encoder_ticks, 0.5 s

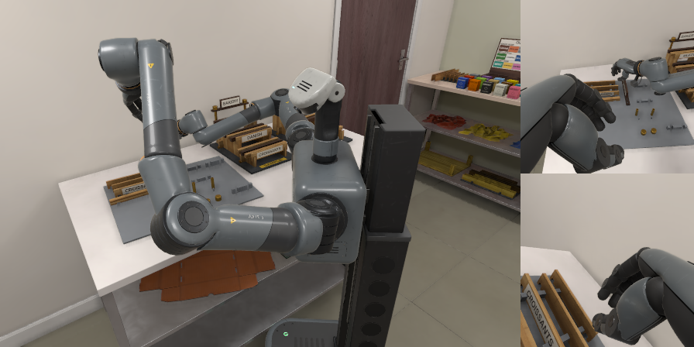R joints 72 97 -79 116 36 -48 86, 659 -381 171, 40 -7 -91, 86 -30 40, 18, tips 17 30 123, 25 65 125, 6 65 125, -14 64 121. L joints 99 56 -36 93 119 -89 47, 466 -4 447, -40 -34 -85, -76 64 10, 29, tips 17 -24 123, 26 -70 125, 6 -70 124, -15 -70 121. Torso joints 508. Base. Camera 147 809 728, 8 -87 -48, -100 -7 -3
2868,3156,1154,3364,2454,1507,3026,18,17,30,123,25,65,125,6,65,125,-14,64,121,3174,2682,1633,3105,3402,1034,2587,29,17,-24,123,26,-70,125,6,-70,124,-15,-70,121,508,0,0,2048

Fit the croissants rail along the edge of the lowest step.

2887,2813,1135,3125,2402,1132,3232,18,17,31,123,25,65,125,6,64,125,-14,65,121,3175,2684,1634,3107,3403,1035,2589,29,17,-24,123,25,-69,125,6,-70,124,-14,-71,121,508,0,0,2048
